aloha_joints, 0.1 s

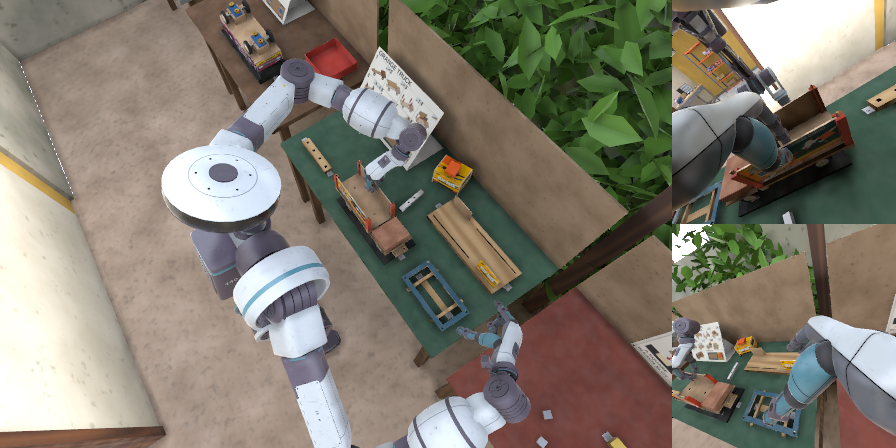R joints -21 57 49 112 112 -69 13, 448 -505 330, 0 76 -65, 100 0 0, 79, tips 21 -10 153, 22 125 154, 8 54 93. L joints 90 35 -95 98 117 -100 -116, 511 107 154, -11 1 -99, 99 -1 -11, 2, tips 21 -46 153, 30 -68 154, 5 -69 154. Torso joints 543. Base. Camera 54 -559 1574, 16 39 -91, 84 -54 -9
[1.579, 0.610, -1.650, 1.702, 2.036, -1.752, -2.028, 0.02, 0.021, -0.046, 0.153, 0.030, -0.068, 0.154, 0.005, -0.069, 0.154, -0.369, 0.998, 0.862, 1.963, 1.956, -1.200, 0.225, 0.67, 0.021, -0.010, 0.153, 0.022, 0.125, 0.154, 0.008, 0.054, 0.093, 0.543, 0.000, 0.000, 0.000]

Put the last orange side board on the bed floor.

[1.580, 0.610, -1.650, 1.703, 2.036, -1.752, -2.028, 0.03, 0.021, -0.045, 0.153, 0.030, -0.070, 0.154, 0.005, -0.071, 0.154, -0.370, 0.998, 0.863, 1.963, 1.956, -1.200, 0.225, 0.67, 0.021, -0.010, 0.153, 0.022, 0.126, 0.154, 0.009, 0.054, 0.093, 0.543, 0.000, 0.000, 0.000]
